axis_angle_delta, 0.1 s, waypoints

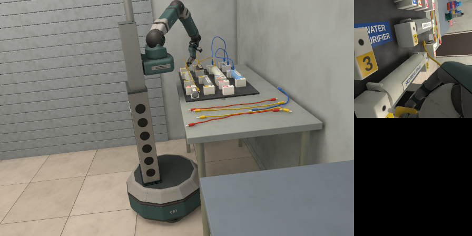R 320 326 910, -59 5 -81, -4 -100 -3, 2, tips 15 35 124, 16 58 126, 7 45 63. Base. Camera -169 -1700 1371, 16 91 -39, 97 -22 -10

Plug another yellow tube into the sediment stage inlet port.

position: -0.1 -0.2 -0.5; rotation: -0.19 -0.50 -0.84 0.3; gripper: 0.0; thumb: 0.2 1.4 -0.5; index: 0.2 -1.5 -0.5; middle: 0.0 0.0 0.1
base: 0.0 0.0 0.0
